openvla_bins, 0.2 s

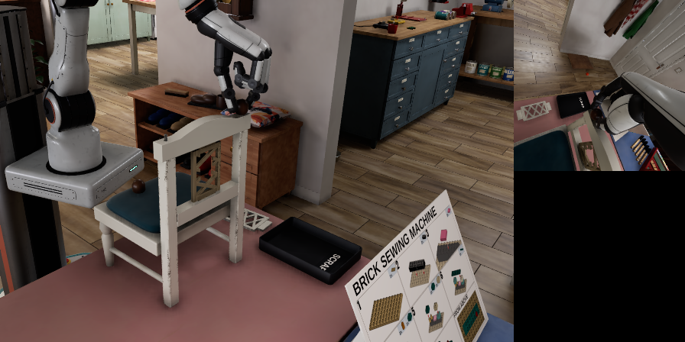R -35 -145 1017, -5 90 43, 99 1 10, 1, tips 6 51 176, 38 85 178, 9 63 99, -14 59 88, -31 58 80. Base. Camera 1460, 5 -90 -44

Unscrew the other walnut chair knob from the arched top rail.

128 128 128 128 128 128 0 121 118 129 134 138 130 128 128 128 128 128 128 128 128 128 128 128 128
